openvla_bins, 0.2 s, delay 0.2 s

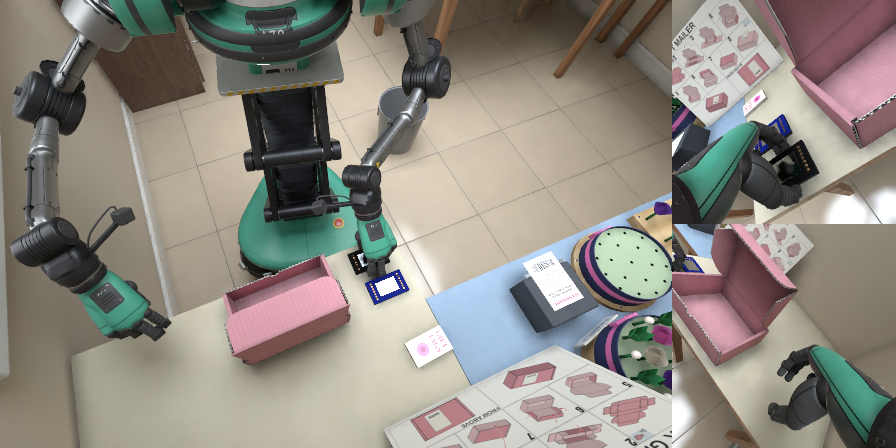R -343 169 688, -1 43 90, 69 65 -31, 40, tips 16 19 125, 24 74 125, 7 74 126, -10 40 66, -22 39 60. L 75 82 882, -1 43 90, -38 -84 40, 53, tips 15 -12 125, 24 -79 126, 6 -79 126, -10 -40 66, -21 -39 59. Base. Camera 1605, 1 -43 -90

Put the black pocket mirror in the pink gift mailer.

128 128 128 128 128 128 107 128 128 128 128 128 128 128 128 128 128 128 128 128 128 128 128 128 128 128 128 128 94 128 123 128 127 131 128 128 131 128 128 128 127 128 127 127 128 128 128
